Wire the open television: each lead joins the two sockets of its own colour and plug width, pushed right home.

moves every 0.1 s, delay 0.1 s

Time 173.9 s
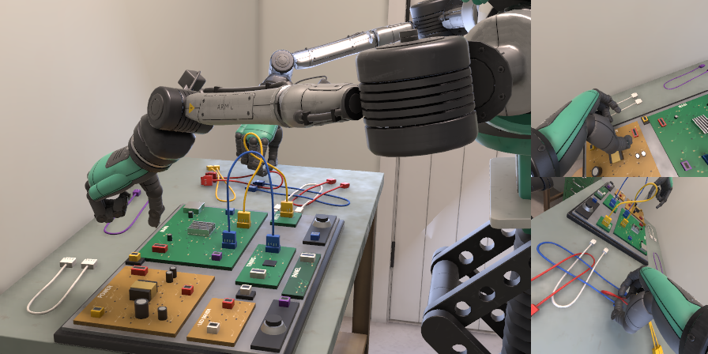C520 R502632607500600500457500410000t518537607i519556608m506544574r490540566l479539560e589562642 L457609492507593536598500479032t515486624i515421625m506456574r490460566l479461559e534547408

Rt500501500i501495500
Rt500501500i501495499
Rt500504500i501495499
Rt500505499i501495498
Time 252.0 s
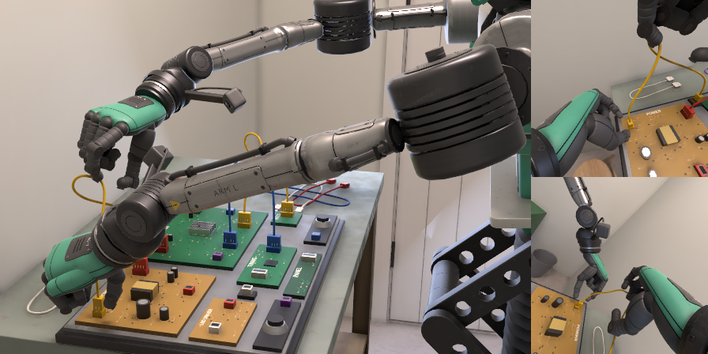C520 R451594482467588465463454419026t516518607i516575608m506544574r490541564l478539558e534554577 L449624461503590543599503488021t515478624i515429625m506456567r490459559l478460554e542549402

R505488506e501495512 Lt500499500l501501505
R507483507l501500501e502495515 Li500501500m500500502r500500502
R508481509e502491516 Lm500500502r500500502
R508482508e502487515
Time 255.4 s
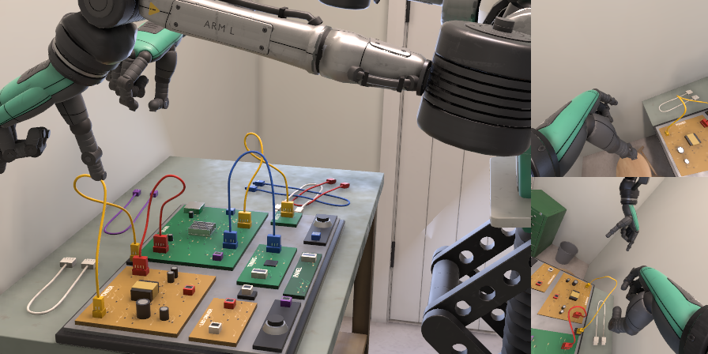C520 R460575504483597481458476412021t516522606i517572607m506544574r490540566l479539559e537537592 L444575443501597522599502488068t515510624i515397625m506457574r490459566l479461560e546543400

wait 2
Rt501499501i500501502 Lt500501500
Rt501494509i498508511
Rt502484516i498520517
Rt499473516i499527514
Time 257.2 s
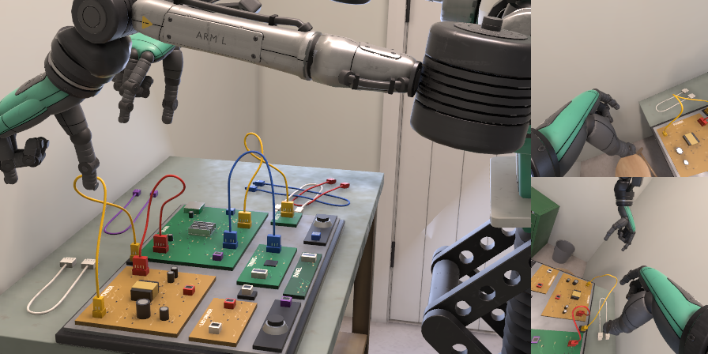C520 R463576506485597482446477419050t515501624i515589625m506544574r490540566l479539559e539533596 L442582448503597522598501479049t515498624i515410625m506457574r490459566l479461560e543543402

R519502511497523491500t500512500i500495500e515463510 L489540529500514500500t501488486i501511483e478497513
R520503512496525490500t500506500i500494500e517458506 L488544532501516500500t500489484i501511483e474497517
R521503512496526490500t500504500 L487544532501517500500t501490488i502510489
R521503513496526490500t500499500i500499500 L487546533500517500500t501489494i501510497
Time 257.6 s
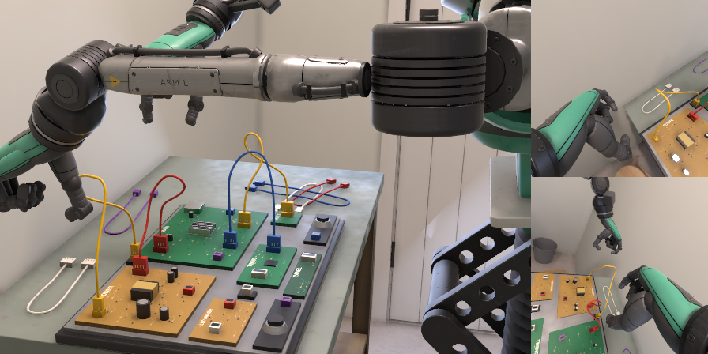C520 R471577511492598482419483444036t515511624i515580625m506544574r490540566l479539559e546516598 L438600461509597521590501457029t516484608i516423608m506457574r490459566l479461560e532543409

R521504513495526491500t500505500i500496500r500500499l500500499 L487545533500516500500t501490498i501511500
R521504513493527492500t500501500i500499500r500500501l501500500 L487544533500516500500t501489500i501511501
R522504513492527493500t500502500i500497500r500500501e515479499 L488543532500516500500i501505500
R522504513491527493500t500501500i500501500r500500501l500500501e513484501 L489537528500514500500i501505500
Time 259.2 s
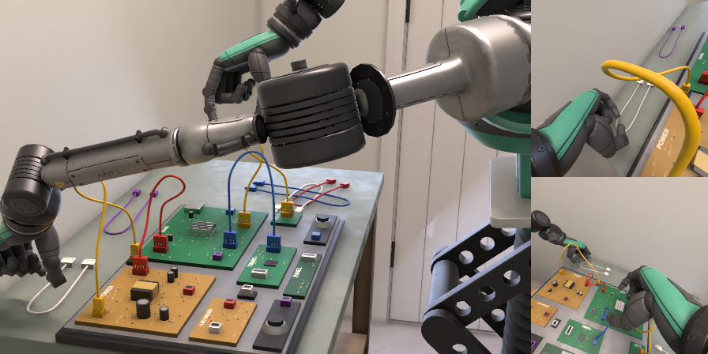C520 R491581523490593464404500528032t515514624i515579625m506544574r490540566l478539560e558501601 L430629482517597516569500428006t518468607i518438608m506456574r490460566l479461560e513558434

L501508501500495500500
L502515501501493500500
L503520502501490500500
L503520502500491500500
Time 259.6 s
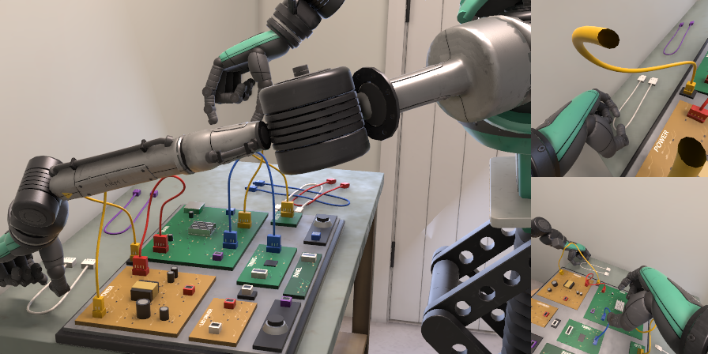C520 R491581523490593464404500528032t515514624i515579625m506544574r490540566l478539560e558501601 L430635483515597519576500435006t518468607i518438608m506456574r490460566l479461560e515559432

L502516501e500502501
L501512500500499500500
L500507500
L500505500
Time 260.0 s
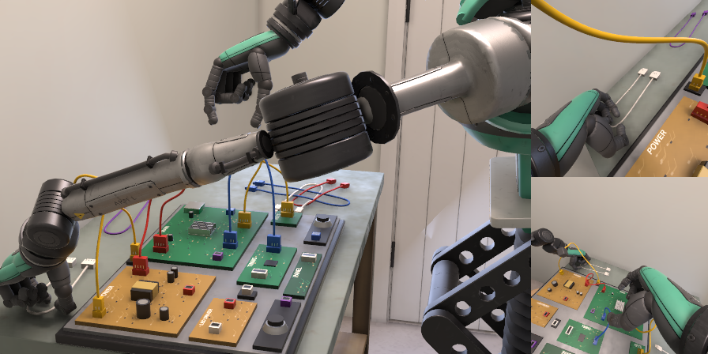C520 R491581523490593464404500528032t515514624i515579625m506544574r490540566l478539560e558501601 L431641483515597519579500438006t518468607i518438608m506456574r490460566l479461560e514561433

hold
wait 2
Lt499497500i500503500
L500502500t500495500i501505500
hold
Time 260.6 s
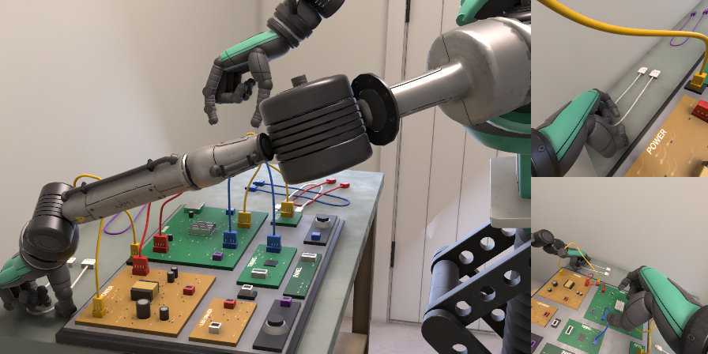C520 R491581523490593464404500528032t515514624i515579625m506544574r490540566l478539560e558501601 L431641483515597519579500438004t518467606i518439608m506456574r490460566l479461560e514561433

Li501505500
Li500505500
L500502500
Lt499499500i500505500
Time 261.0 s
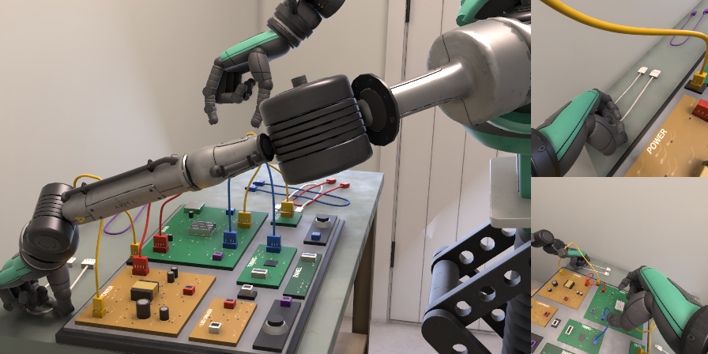C520 R491581523490593464404500528032t515514624i515579625m506544574r490540566l478539560e558501601 L431641483515597519579500438000t518463606i519445608m506456574r490460566l479461560e514561433

Lt499498500
L501501500t499497501
L501499500t500497501i501504499
L501493501t500496501i501504499
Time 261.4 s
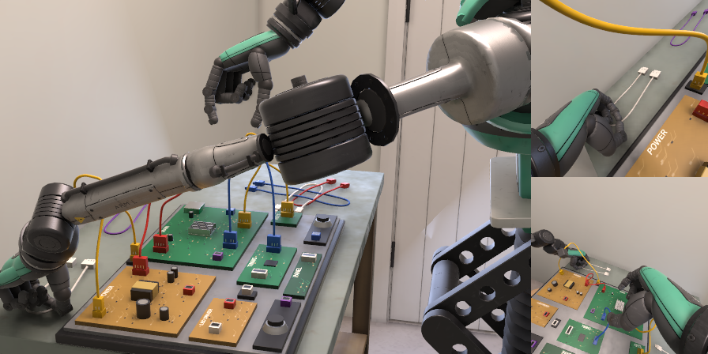C520 R491581523490593464404500528032t515514624i515579625m506544574r490540566l478539560e558501601 L431641483515597519579500438000t517461606i519448608m506457574r490460566l479461560e514561433

L501486504500501501500t500496500
L500475508502504503500t500497499i500502498
L501467512503507504500t500497498i500504497m500500499r500500499
L502461519504511506500t501494496i501507495m500500497r500500497l500500498
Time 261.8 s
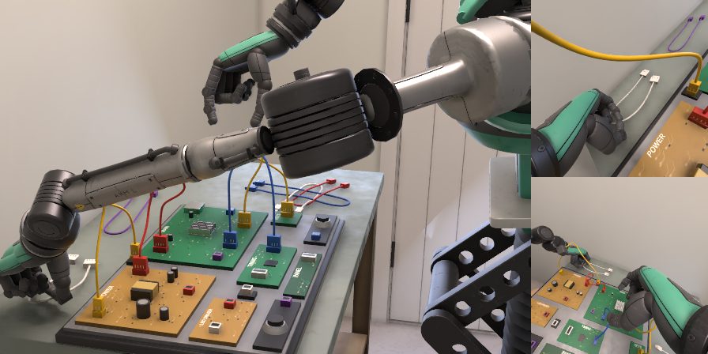C520 R491581523490593464404500528032t515514624i515579625m506544574r490540566l478539560e558501601 L431633485513597521576504436000t517460607i519448609m506456574r490460566l479461560e515558430

L503460525504515509500t501492495i502509494l501500497e500489497
L503463532505517511500m500500497r500500497e498493502
L503468537506518511500m500500497r500500497l501499497e496499507
L504473538507519511500m500500497r500500497e494503511
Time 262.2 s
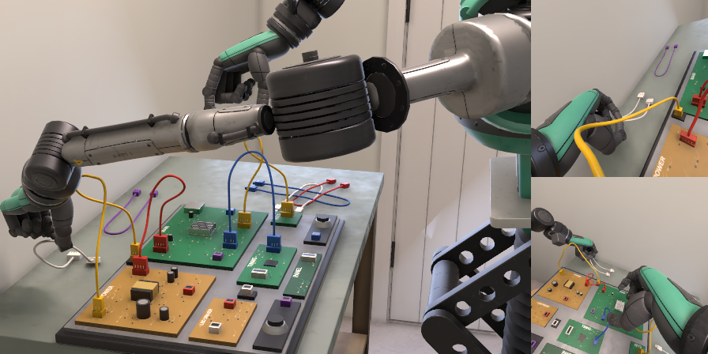C520 R491581523490593464404500528032t515514624i515579625m506544574r490540566l478539560e558501601 L431617497504597525559518421000t517460607i519448609m507456571r490460563l479461557e515555431

L503475535507520512500m500500497r500500497l500500498
L502472528507520512500m500500497r500500497l500500498
L502469520507520512500m500500497l500500498
L502463511507519512500m500500497r500499497l500499498
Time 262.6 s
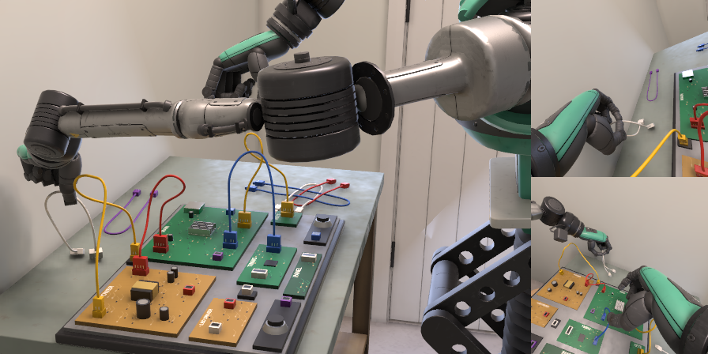C520 R491581523490593464404500528032t515514624i515579625m506544574r490540566l478539560e558501601 L432605511496594534529534411000t517460607i519448609m507456567r490460559l479460554e512556436

L502459504506519512500m500500497l500499498
L501462499506517511500
L501468499505514509500m500499498r499499499l500499499
L500477499503510506500l500499499
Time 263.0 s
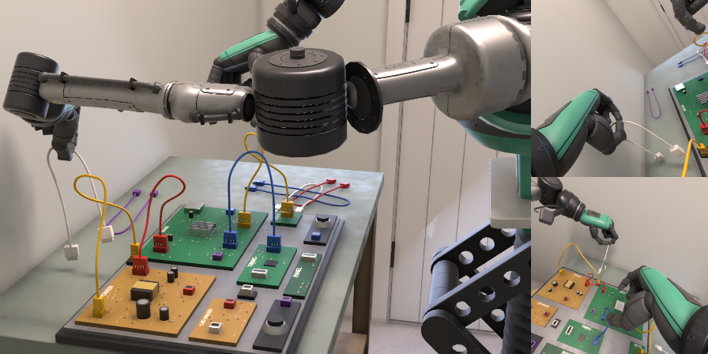C520 R491581523490593464404500528032t515514624i515579625m506544574r490540566l478539560e558501601 L432589513491589545499545411000t517460607i519448609m507456564r490459557l478459552e510555440

L500485500502507503500r499498499
L501493500501503501500
hold
L500499500500500500500
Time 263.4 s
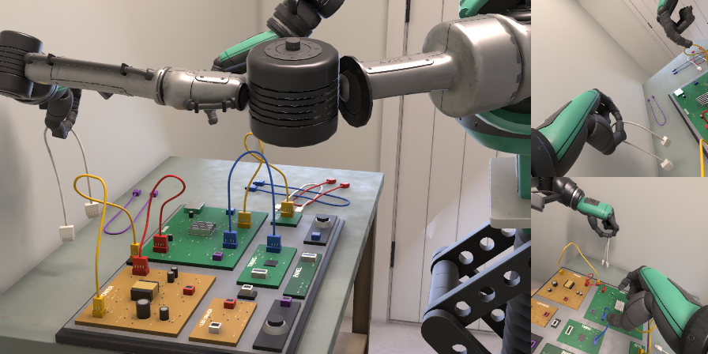C520 R491581523490593464404500528032t515514624i515579625m506544574r490540566l478539560e558501601 L432583513490587548489547412000t517460607i519448609m507455563r490457556l478458551e509554442

hold
hold
hold
hold
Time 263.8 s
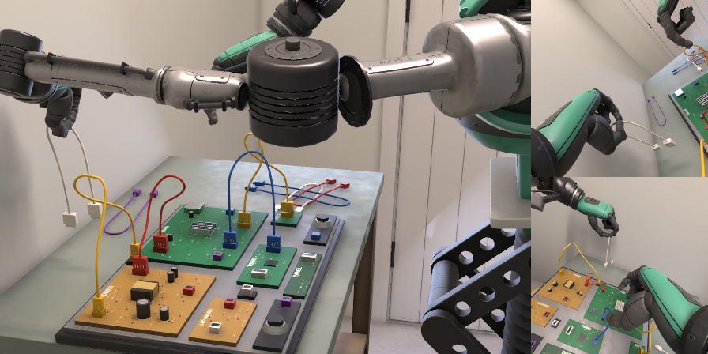C520 R491581523490593464404500528032t515514624i515579625m506544574r490540566l478539560e558501601 L432583513490587548489547412000t517460607i519448609m507455563r490457556l478458551e509554443

hold
hold
hold
hold
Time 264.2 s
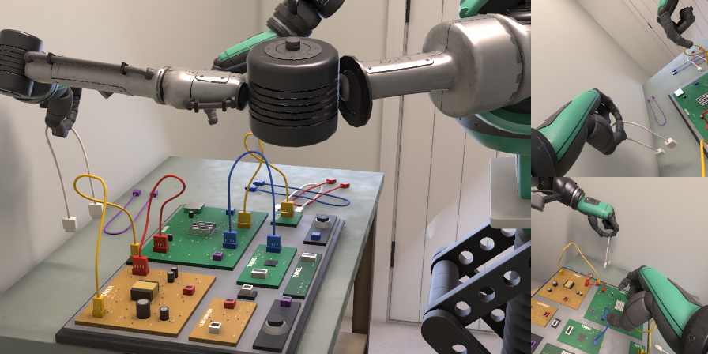C520 R491581523490593464404500528032t515514624i515579625m506544574r490540566l478539560e558501601 L432583513490587548489547412000t517460607i519448609m507455563r490457556l478458551e509554443

hold
hold
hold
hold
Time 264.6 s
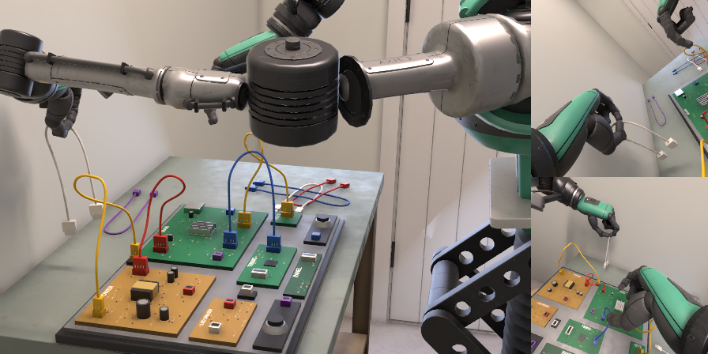C520 R491581523490593464404500528032t515514624i515579625m506544574r490540566l478539560e558501601 L432583513490587548489547412000t517460607i519448609m507455563r490457556l478458551e509554443

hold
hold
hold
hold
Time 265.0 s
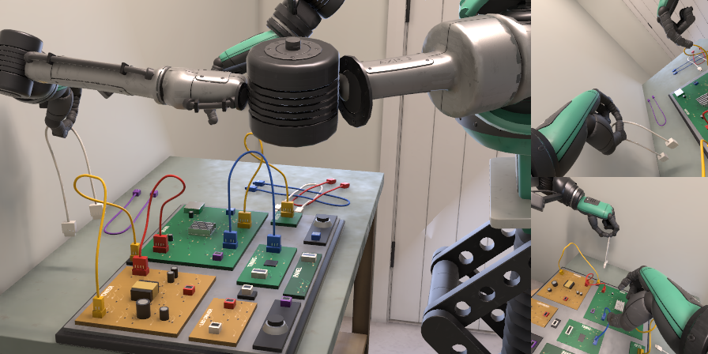C520 R491581523490593464404500528032t515514624i515579625m506544574r490540566l478539560e558501601 L432583513490587548489547412000t517460607i519448609m507455563r490457556l478458551e509554443

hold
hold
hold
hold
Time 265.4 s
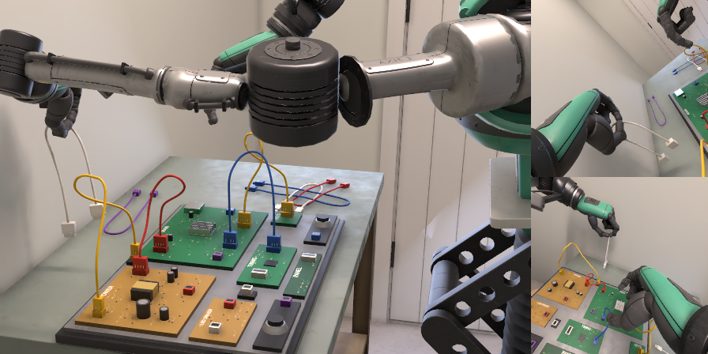C520 R491581523490593464404500528032t515514624i515579625m506544574r490540566l478539560e558501601 L432583513490587548489547412000t517460607i519448609m507455563r490457556l478458551e509554443

L501499500
R501500499 L502495499
R501501498e500498497 L503491498
R502502496e499498496 L506484498500501500500
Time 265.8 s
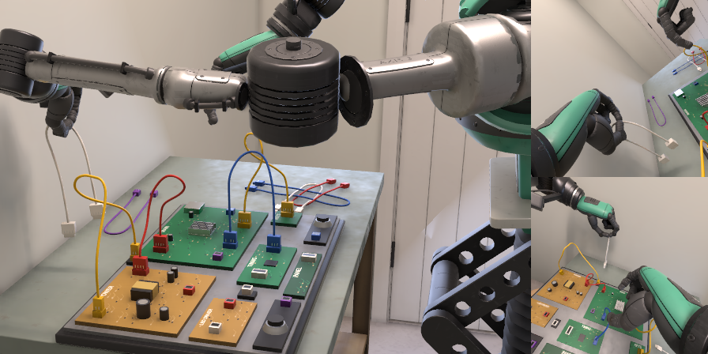C520 R491581523490593464404500528032t515514624i515579625m506544574r490540566l478539560e558501600 L433582513490587548489547412000t517460607i519448609m507455563r490457556l478458551e509553441

R503503495e498499496 L508478497
R504504494500499500500e497500496 L511470496500502500500
R504505493 L514465496500503500500
R505506492 L518460494500503500500
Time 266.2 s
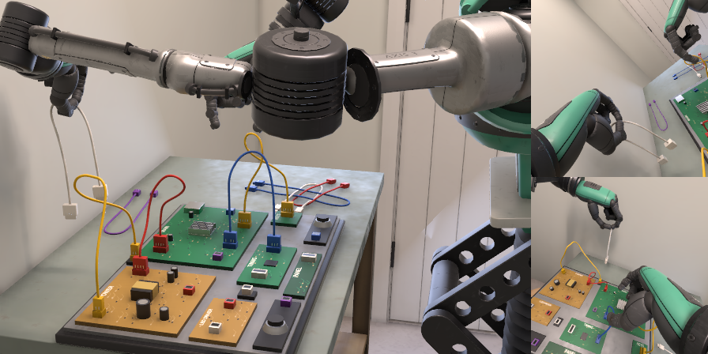C520 R492583520490593464404500527032t515514624i515579625m506544574r490540566l478539560e556501598 L436572512491587548487547412000t517460607i519448609m507455563r490457556l478458551e511548437

R506508490 L522458493500503500500
R506508489500499500500e492508497 L528459490500503500500
R506508489e490513502 L533463489500503500500
R506508489499499500500e488518504 L538470487500503500500
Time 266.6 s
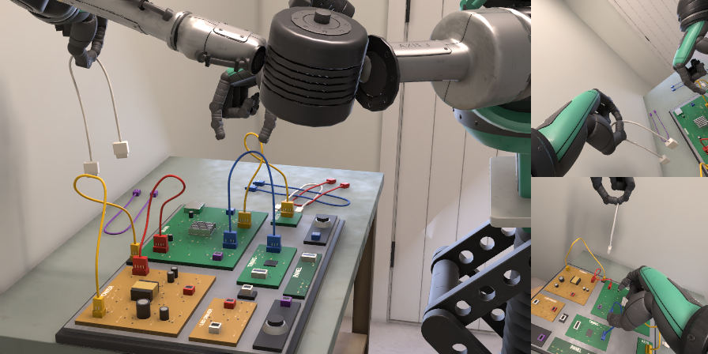C520 R494586516491593464403500526032t515514624i515579625m506544574r490540566l478539560e553504597 L447555508493588548483546413000t517460607i519448609m507455563r490457556l478458551e516544428

R506508489e488518502 L543477486500503500500
R506508490e490513498 L547486485500503499500
R507508489500499500500 L550493483500504499500
R507508488 L551502482501504499500
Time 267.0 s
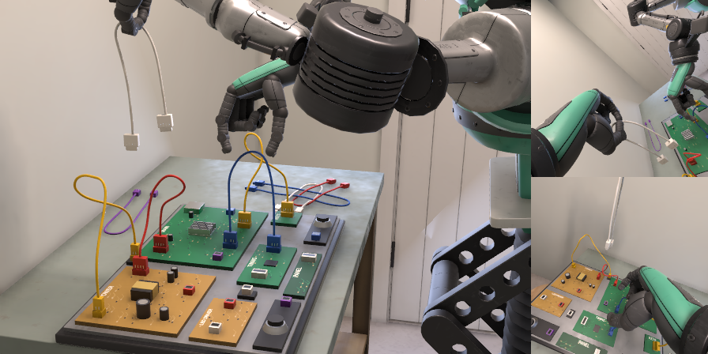C520 R497590512491593463403500525032t515514624i515579625m506544574r490540566l478539560e549510596 L466546502495588548480546413000t517460607i519448609m507455563r490457556l478458551e527543414

R507508489 L551511483501504499500
R506507489500499500500 L548517485500504499500
R506507490 L544519486
R505507491 L537520488500503499500
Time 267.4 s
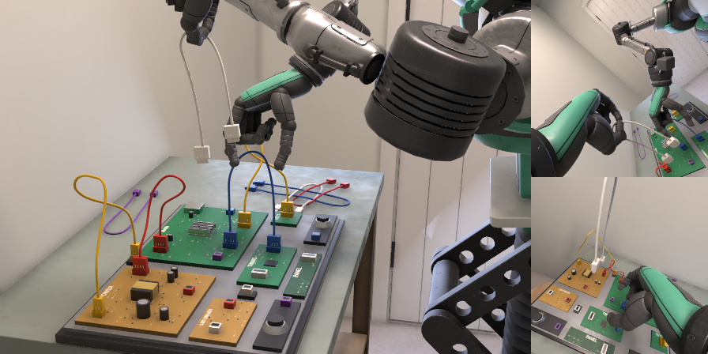C520 R500593507492593464403500524032t515514624i515579625m506544574r490540566l478539560e546512592 L487551495497587548476546415000t517460607i519448609m507455563r490457556l478458551e543545402

R504506493 L531521490500503500500
R503505494500499500500 L523521492500503500500
R502503495 L517518494
R502502497 L512514496500501499500
